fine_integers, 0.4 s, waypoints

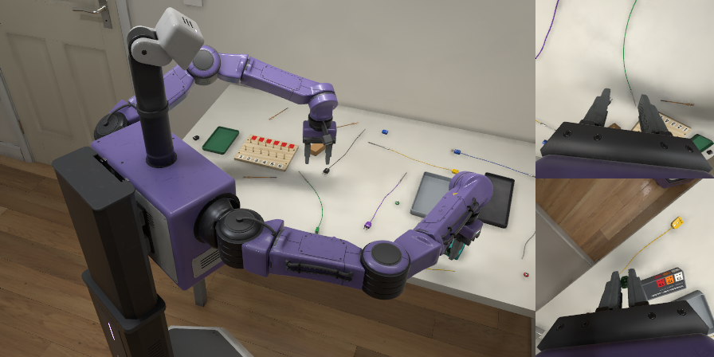R 552 -487 89, 0 0 -100, 1 100 0, 15. L 553 -22 120, 0 0 -100, -71 71 0, 50. Base. Camera -385 -827 1078, 52 56 -65, 74 -68 0
55233,-48662,8917,-134,-31387,-23,1544,55326,-2209,11953,12055,-28990,28,5008,0,0,0

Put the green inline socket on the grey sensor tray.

55279,-48539,8967,-133,-31394,5,0,55379,-2103,11935,12028,-28980,18,5008,7535,725,1970
